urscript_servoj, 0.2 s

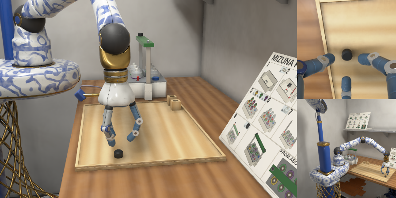R joints 41 63 -34 71 37 56 -138, 352 -502 67, 1 -1 -100, 54 84 0, 44, tips 0 -30 147, 26 15 146, -26 15 147. Torso joints 585. Base. Camera 315 -1283 394, 14 95 -28, 99 -15 0
servoj([0.7219, 1.0932, -0.5872, 1.2473, 0.6403, 0.9727, -2.4081])
rq_move(176)
set_thumb([0.000, -0.030, 0.147])
set_index([0.026, 0.015, 0.146])
set_middle([-0.026, 0.015, 0.147])
set_torso([0.585])
set_base([0.000, 0.000, 0.0000])

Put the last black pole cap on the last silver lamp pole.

servoj([0.7138, 1.1318, -0.6056, 1.2412, 0.6837, 0.9579, -2.4297])
rq_move(175)
set_torso([0.587])
